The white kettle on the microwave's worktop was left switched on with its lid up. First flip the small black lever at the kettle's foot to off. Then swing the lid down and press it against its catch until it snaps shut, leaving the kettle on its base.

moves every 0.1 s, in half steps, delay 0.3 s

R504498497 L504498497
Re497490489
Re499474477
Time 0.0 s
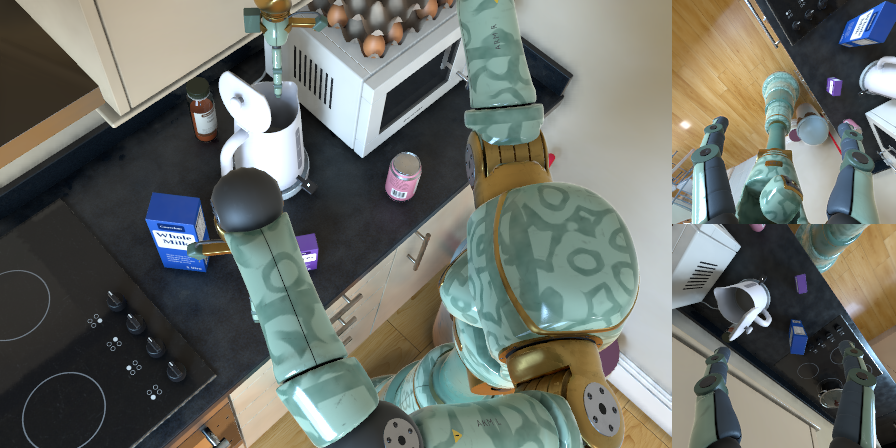C563 R490688409500600500509500400083t500451596i500549597e553646423 L488685327500600500491500600083t500550596i500451597e520653273

Re500464468
Rt500502500i500497500e499464465
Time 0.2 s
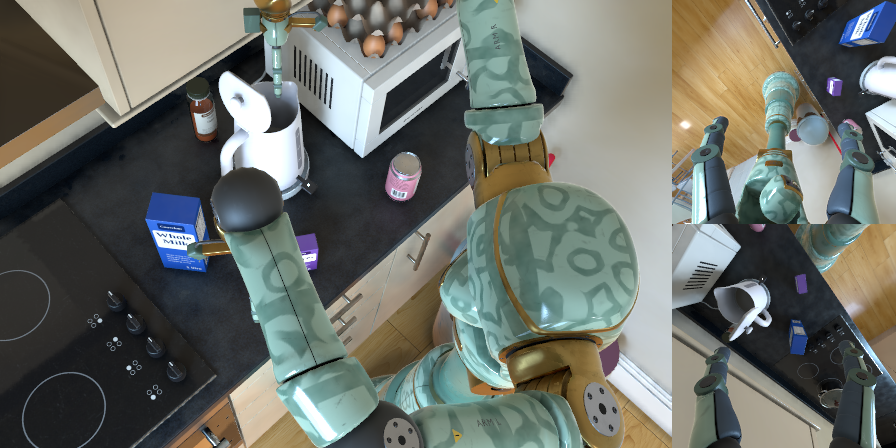C563 R490688409500600500509500400083t500451596i500549597e553645422 L488685327500600500491500600083t500550596i500451597e520653273

R506504497499502502500t500512500i500488500
R508510498498506503500 L504500497
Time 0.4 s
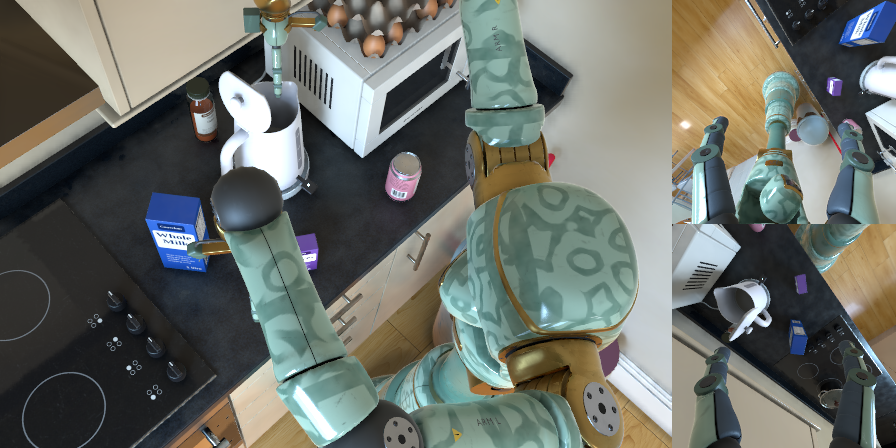C563 R490688409500600500509500400083t500450596i500549597e553641419 L488684327500600500491500600083t500550596i500451597e520653273

R513524501496512507500t500510499i500490499e511518522
R518536501494520510500t500507499i500490499e518524529
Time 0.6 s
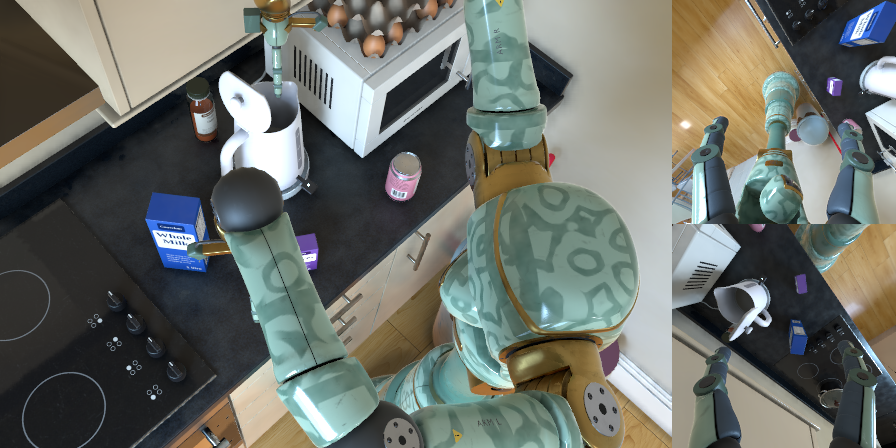C563 R490688409500600500508500400079t500455597i500544597e554638416 L488684326500600500491500600083t500550596i500451597e520653273

R522546501492526514500t500506500i500489500
R525556500491528516500t500505500i500488500
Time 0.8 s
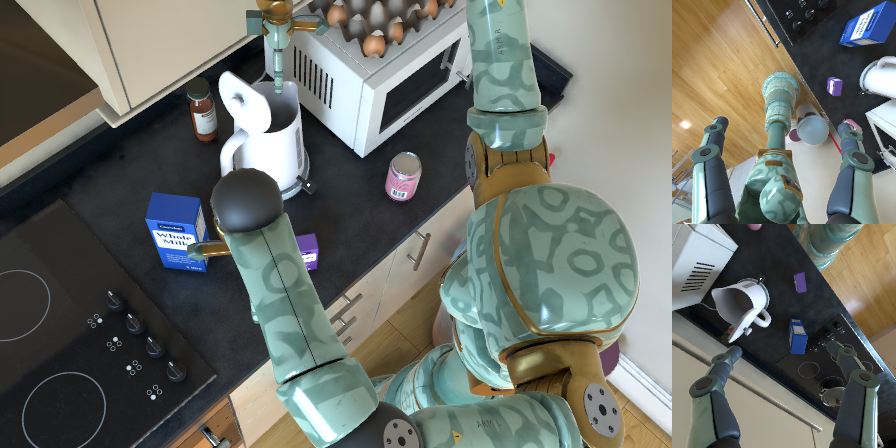C563 R491691409497600498504498400064t500463597i500537597e555640419 L488685327500600500491500600083t500550596i500451597e520653273

R525560500491530516500t500505500i500489500
R525560500491532516500t500506500i500495500
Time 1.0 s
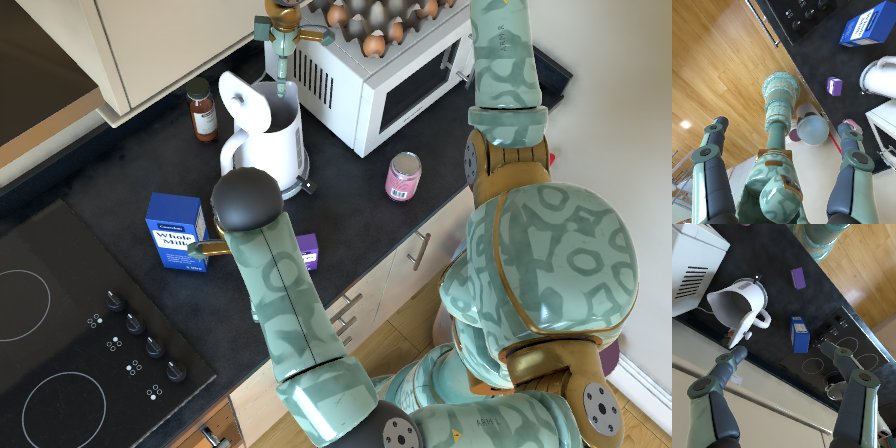C563 R493696410492600496494495400053t500467596i500531597e559642422 L488685327500600500491500600083t500550596i500451597e520653273

R524560502491532516500t500507500i500495500
R524560502490530517500t500508500
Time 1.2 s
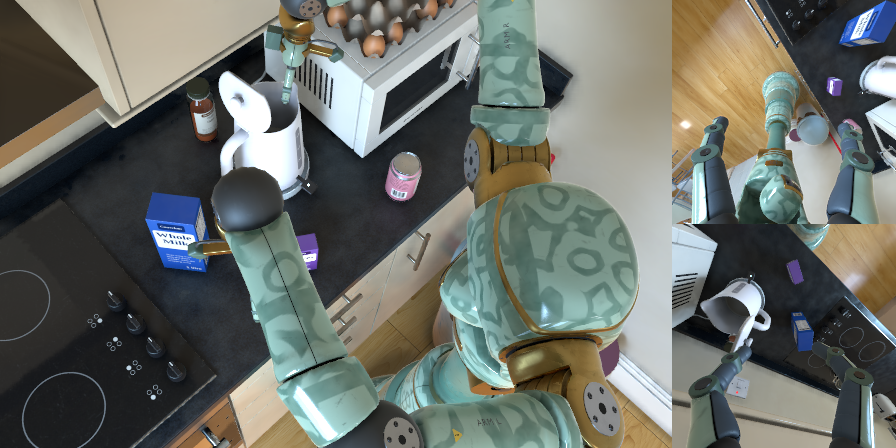C563 R495703410485599494483491402044t500470596i500524597e562644424 L489685327500600500491500600083t500550596i500451597e520653273

R523560504490530517500t500502500i500495499
R521560503490532517500t500510498i500483495
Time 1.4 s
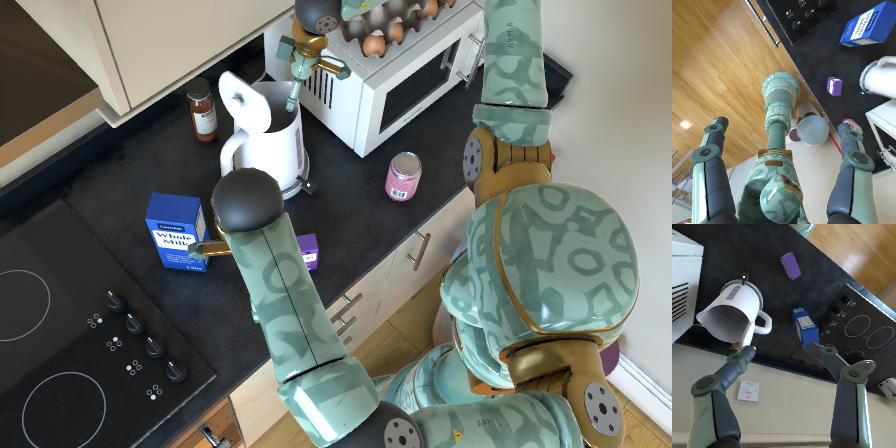C563 R498710410479597493472487405037t500474596i500522597e565645425 L488685327500600500491500600083t500550596i500451597e520653273

R521562503491532516500t500503500i500496500
R520562505491532516500i500504501e450468467
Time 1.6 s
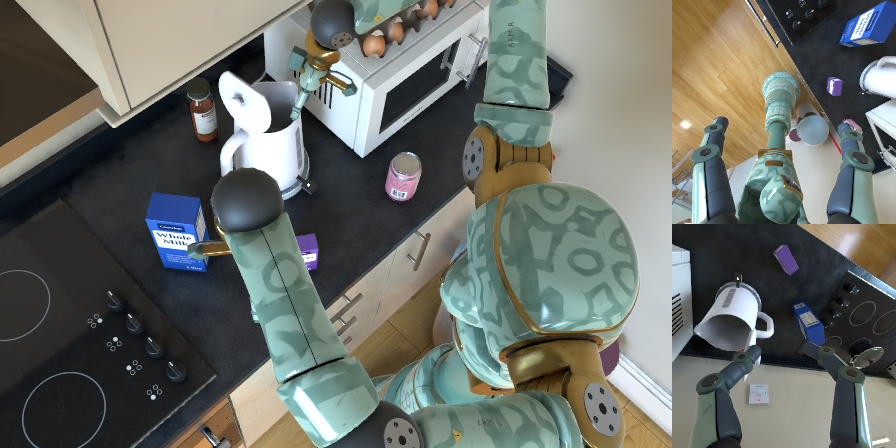C563 R500717411471595492462481409031t500477596i500519597e567645425 L488685327500600500491500600083t500550596i500451597e520653273

R521554500489528515500e399446427
R515544497490522513500e394466432
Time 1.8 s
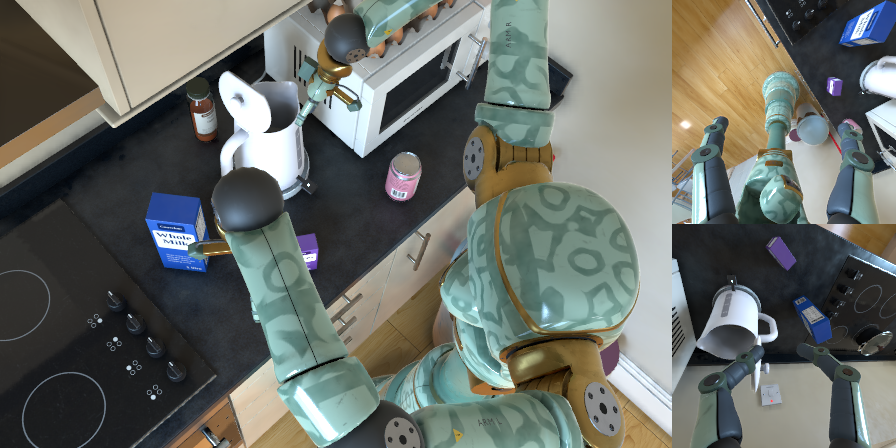C563 R502724412464593492453475415018t500482595i500511595e566643423 L489685327500600500491500600083t500550596i500451597e520653273

R509542500494522515500e422506475
R514550508493526517500e448534512
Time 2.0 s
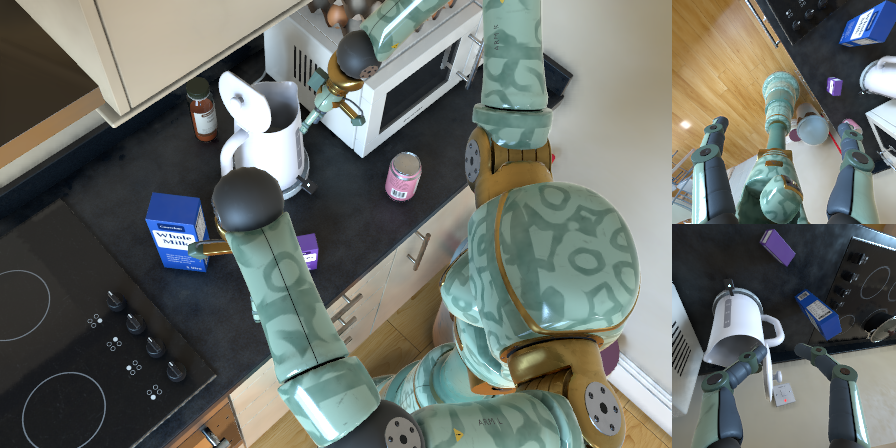C563 R504730412459591493445469422025t500481596i500517596e555637416 L489685327500600500491500600083t500550596i500451597e519653273

R517558510491530516500e463552534
R517560510490530517500e478566552
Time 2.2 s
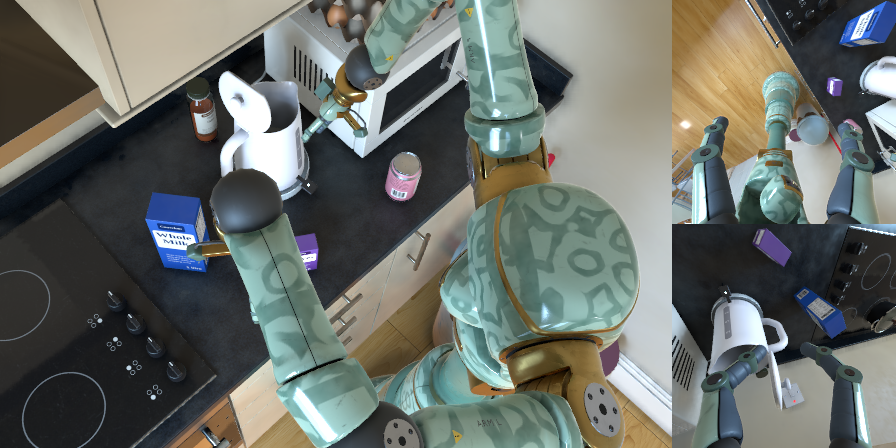C563 R504735412454589495441465428027t500481596i500519596e547637412 L488685326500600500491500600083t500550596i500451597e520653273

R517560507490530517500e490576559
R515562506491532516500
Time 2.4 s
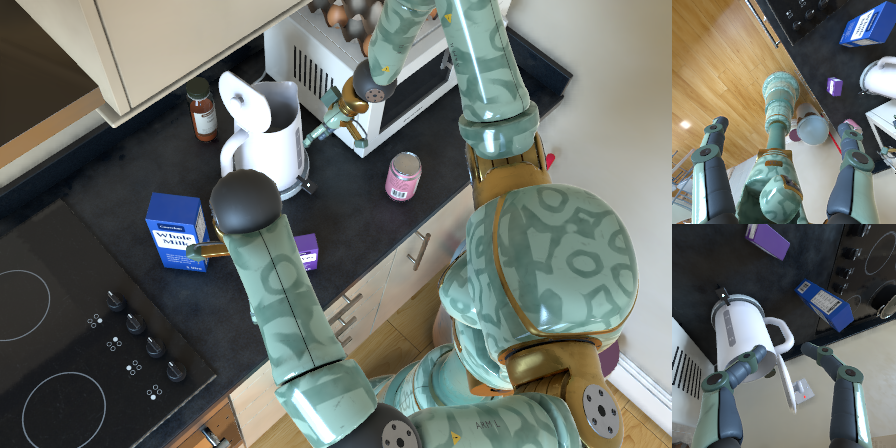C563 R506742413448586497435459436027t500481596i500519596e543643416 L488685327500600500491500600083t500550596i500451597e520653273

R513562505491532516500
R513560505490532517500
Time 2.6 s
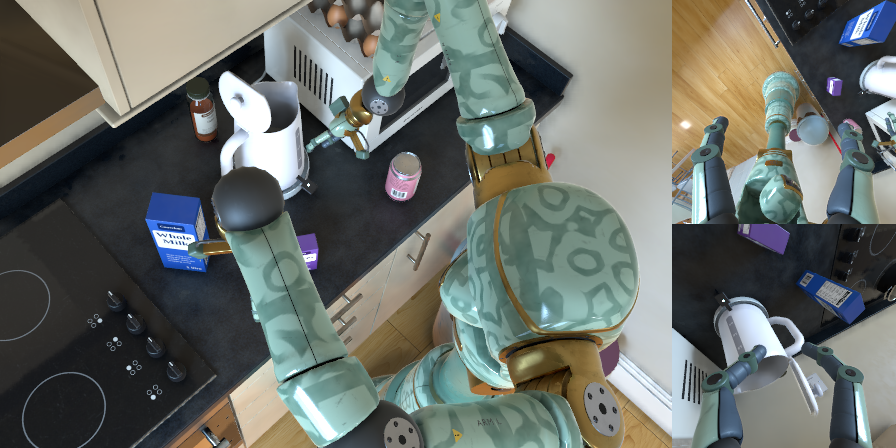C563 R508748415443582500431452445028t500481596i500519596e542651422 L489685327500600500491500600083t500550596i500451597e520653273

R514560508490530517500
R513562510490530517500
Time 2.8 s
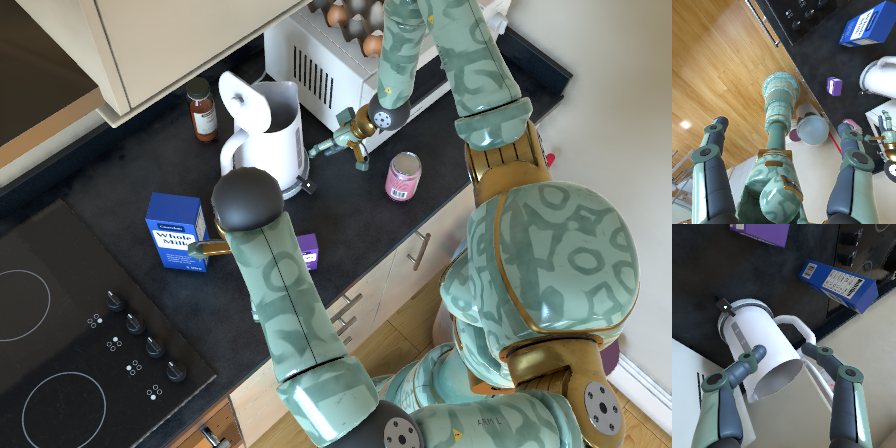C563 R509756416438578505428446456028t500481596i500519596e542661428 L488685327500600500491500600083t500550596i500451597e520653272

R511562509490532517500
R511562509491532516500
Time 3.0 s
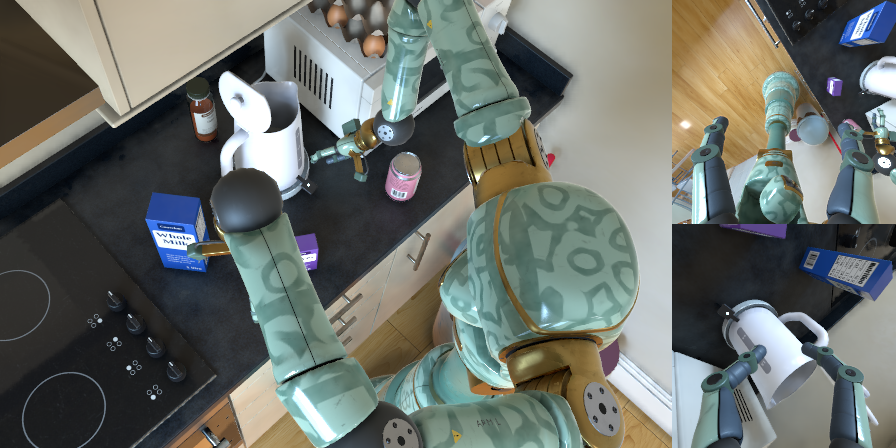C563 R510762417434575510427440467028t500481596i500519596e546671434 L488685327500600500491500600083t500550596i500451597e520653272

R511562509491530516500
R510562510490530517500
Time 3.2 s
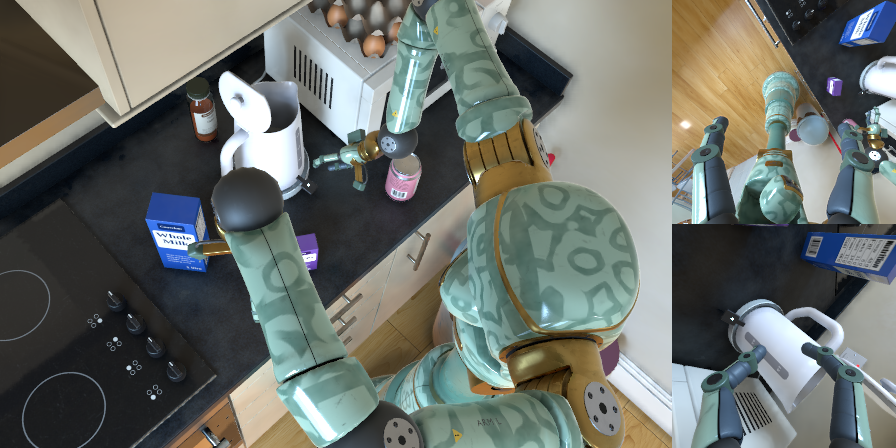C563 R511770418431571515428434478028t500481596i500519596e553683437 L488685327500600500491500600083t500550596i500451597e520653272

R509562512490532517500e576602483
R509562512490532517500
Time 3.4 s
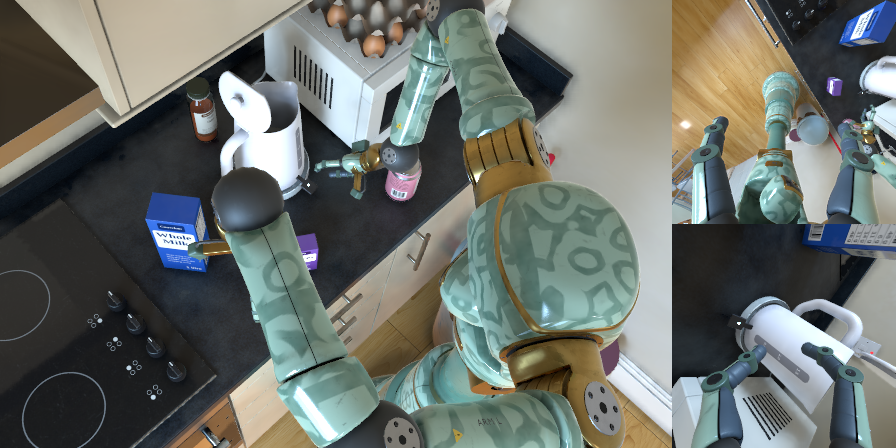C563 R512777420429567521430429488028t500481596i500519596e561694438 L488685327500600500491500600083t500550596i500451597e520653272

R509562512490532517500
R506562510490530517500
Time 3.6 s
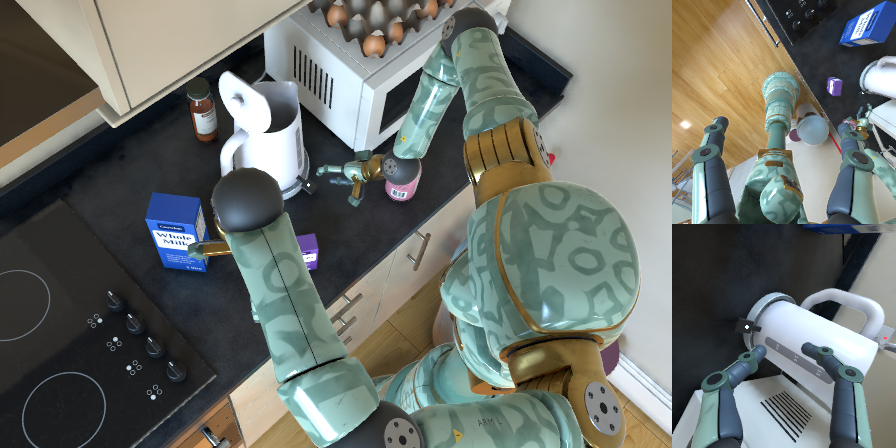C563 R512784421427563528434425499028t500481596i500519596e569706437 L488685327500600500491500600083t500550596i500451597e520653272

R506562510491530516500
R507556508492528514500
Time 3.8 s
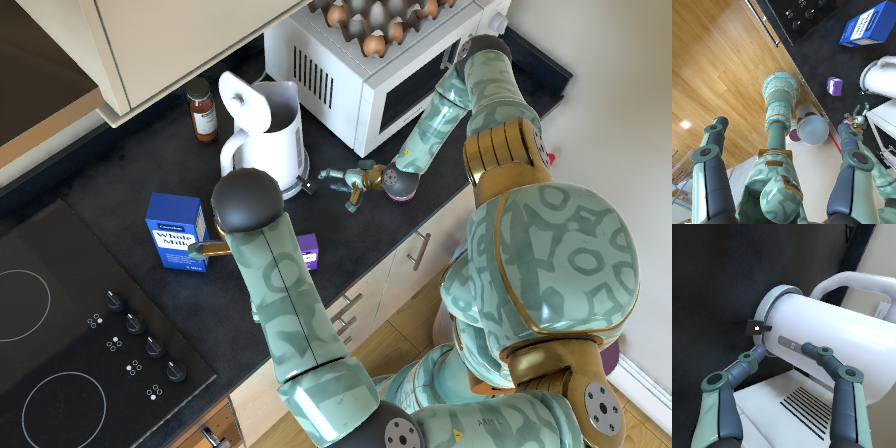C563 R513791423427559534440421510028t500481596i500519596e576716433 L489685327500600500491500600083t500550596i500451597e520653273

R506546506493524512500
R504532505494516510500
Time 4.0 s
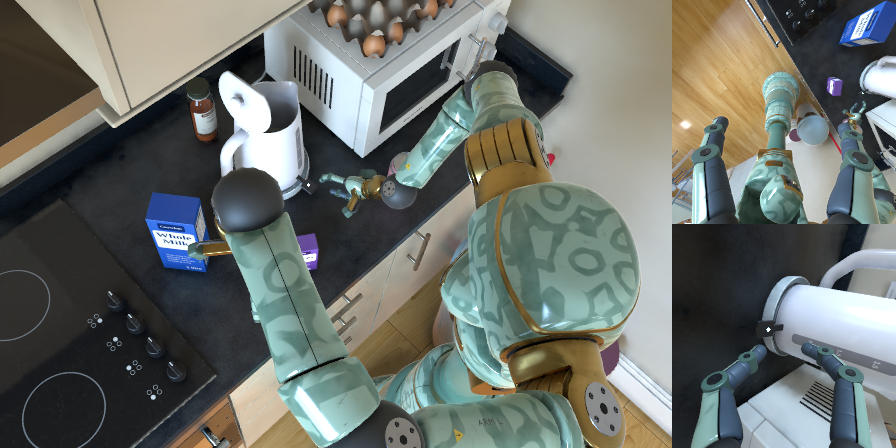C563 R514798425428556541447418519028t500481596i500519596e579724427 L488685327500600500491500600083t500550596i500451597e519653273

R503520502496510507500
R503508499
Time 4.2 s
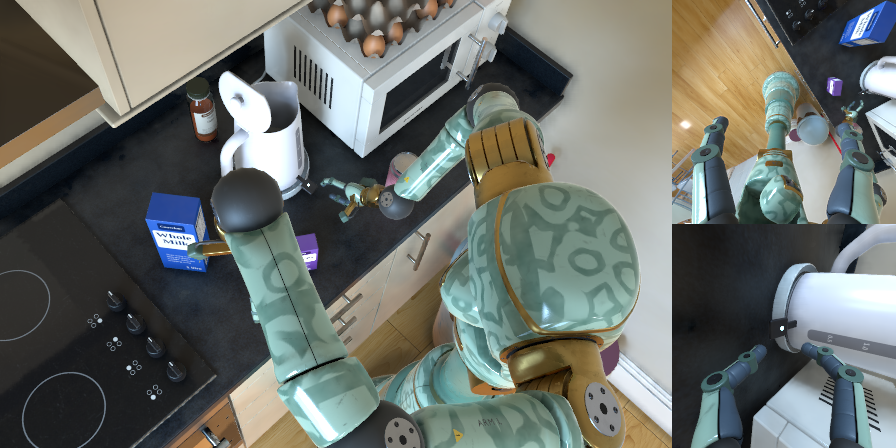C563 R514803425430554546453416526028t500481596i500519596e580731422 L488685327500600500491500600083t500550596i500451597e519653273

R503500499
hold
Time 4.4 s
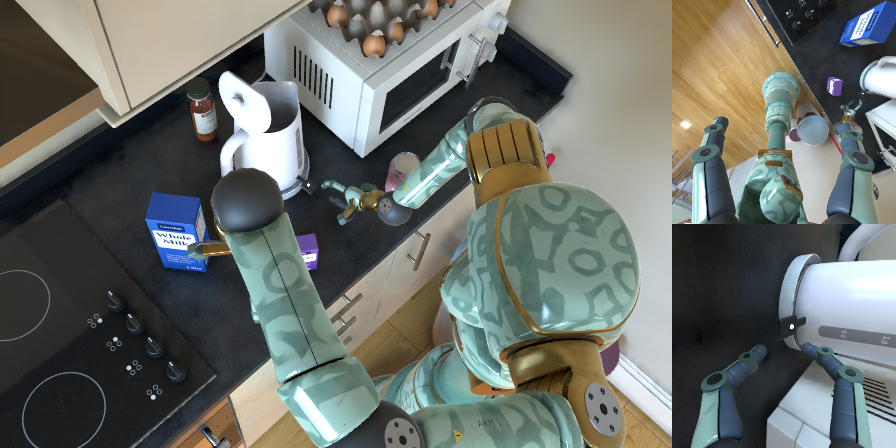C563 R514806426430553548456415530028t500481596i500519596e581733420 L488685327500600500491500600083t500550596i500451597e519653273

hold
hold
